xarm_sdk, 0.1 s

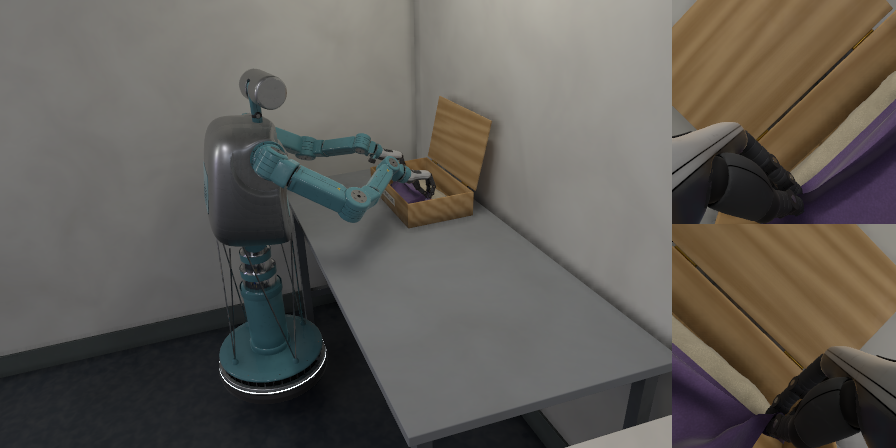R 682 -145 90, 35 0 -94, 94 0 35, 0, tips 14 42 124, 22 50 125, 2 46 125. L 670 106 88, 29 -1 -96, -96 3 -29, 0, tips 15 -40 126, 21 -51 126, 2 -49 125. Base. Camera -161 -1946 963, 22 87 -44, 95 -29 -8
right.set_servo_cartesian([682.4, -144.9, 89.7, 159.3, -0.1, 89.8])
right.set_gripper_position(0)
right.move_thumb(13.9, 42.3, 124.1)
right.move_index(21.5, 49.9, 125.2)
right.move_middle(2.4, 46.3, 125.0)
left.set_servo_cartesian([670.4, 105.9, 88.2, -163.1, -0.2, -91.9])
left.set_gripper_position(0)
left.move_thumb(14.6, -39.9, 125.5)
left.move_index(20.7, -51.1, 125.9)
left.move_middle(2.4, -48.5, 125.2)
base.move(0.0, 0.0, 0.0)

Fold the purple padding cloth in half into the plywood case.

right.set_servo_cartesian([691.6, -145.1, 83.6, 159.8, 0.0, 89.9])
right.move_thumb(18.5, 70.4, 110.4)
right.move_index(19.6, 32.6, 116.8)
right.move_middle(4.6, 36.9, 119.5)
left.set_servo_cartesian([678.7, 106.0, 84.1, -161.3, -0.2, -91.9])
left.set_gripper_position(1)
left.move_thumb(18.5, -72.7, 110.5)
left.move_index(19.1, -29.7, 115.8)
left.move_middle(4.8, -39.3, 120.0)
base.move(-0.1, 0.0, 0.0)
